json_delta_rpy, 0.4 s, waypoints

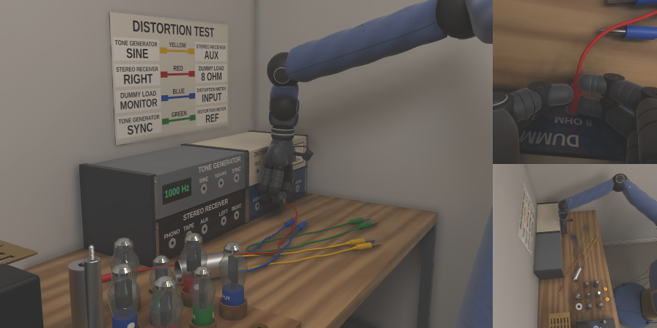R 907 -462 33, 5 1 -100, -29 96 0, 4, tips 0 -13 158, 15 12 160, -15 14 160. Base. Camera -6 528 403, 71 -68 -19, -69 -72 0

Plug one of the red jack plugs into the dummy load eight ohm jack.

{"arm": {"position": {"x": 3.8, "y": 0.2, "z": -1.8}, "rotation": {"roll": -0.1, "pitch": 0.7, "yaw": -0.1}, "grip": 0.00, "thumb": {"thumb_x": 0.0, "thumb_y": 8.5, "thumb_z": -5.6}, "index": {"index_x": 0.0, "index_y": -7.7, "index_z": -2.7}, "middle": {"middle_x": 0.0, "middle_y": -9.0, "middle_z": -5.0}}, "base": {"forward": 0.1, "left": 0.0, "turn_left": 0.1}}
